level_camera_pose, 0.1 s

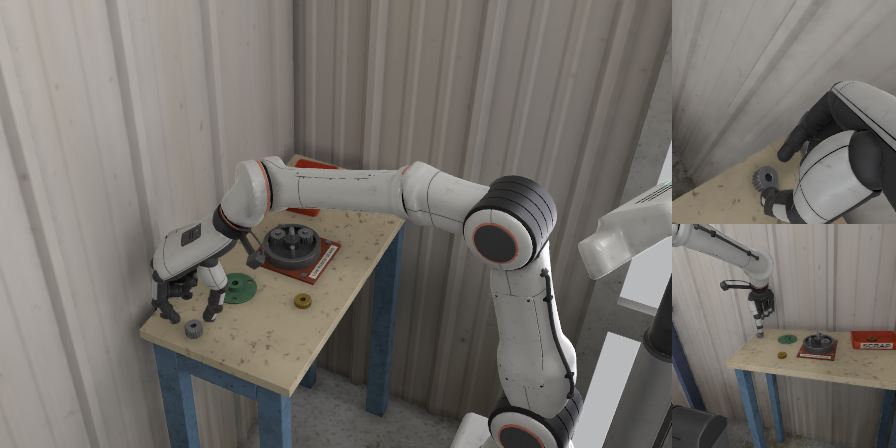R -227 1087 1034, 0 100 0, -100 0 -9, 20, tips 21 37 176, 22 96 178, 9 62 105, -14 57 94, -30 55 84. Camera 1880, 1 65 76, 100 -2 0
R443772508500600500400500491020t500500500i500500500m500500500r500500500l500500500

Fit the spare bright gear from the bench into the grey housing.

R443775508500600500400500491020i500499500r500500499
